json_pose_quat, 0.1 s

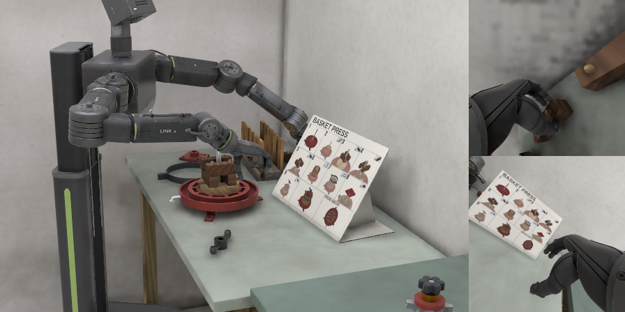R 491 -330 229, 20 19 -96, 89 38 26, 59, tips 12 4 105, 20 75 105, 6 75 106, -9 34 55, -18 33 50. L 615 420 37, -29 24 -93, -65 -76 0, 39, tips 12 -13 105, 20 -65 105, 5 -65 106, -9 -34 56, -18 -32 50. Base. Camera 625 -2110 847, -10 95 -31, 99 11 1
{"right": {"position": [0.491, -0.330, 0.229], "rotation": [0.033, 0.539, 0.831, 0.134], "gripper": 0.059, "thumb": [0.012, 0.004, 0.105], "index": [0.020, 0.075, 0.105], "middle": [0.006, 0.075, 0.106], "ring": [-0.009, 0.034, 0.055], "little": [-0.018, 0.033, 0.050]}, "left": {"position": [0.615, 0.420, 0.037], "rotation": [0.066, -0.920, 0.343, 0.179], "gripper": 0.039, "thumb": [0.012, -0.013, 0.105], "index": [0.020, -0.065, 0.105], "middle": [0.005, -0.065, 0.106], "ring": [-0.009, -0.034, 0.056], "little": [-0.018, -0.032, 0.050]}, "base": [0.000, 0.000, 0.000]}

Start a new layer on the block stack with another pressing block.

{"right": {"little": [-0.018, 0.033, 0.049]}, "left": {"position": [0.615, 0.420, 0.029], "rotation": [0.066, -0.920, 0.343, 0.178], "gripper": 0.040, "ring": [-0.009, -0.034, 0.055], "little": [-0.017, -0.032, 0.050]}}
